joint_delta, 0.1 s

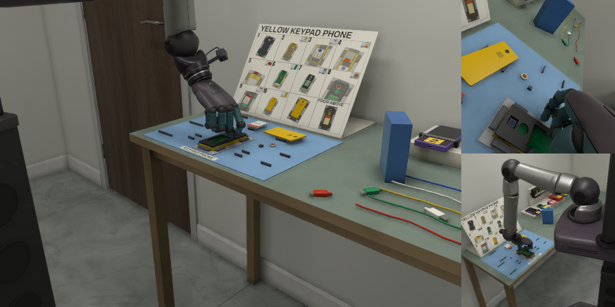R joints 10 82 6 90 105 -44 -8, 445 -139 18, 3 0 -100, -31 -95 -1, 26, tips 16 19 108, 16 76 109, 6 43 74, -10 40 66, -21 39 59. Torso joints 822. Base. Camera -418 -607 366, 82 43 -37, 46 -89 -2

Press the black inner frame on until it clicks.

R501503503497507489488494t500504499i501494499m500501500r500501500l500500500 B500500500
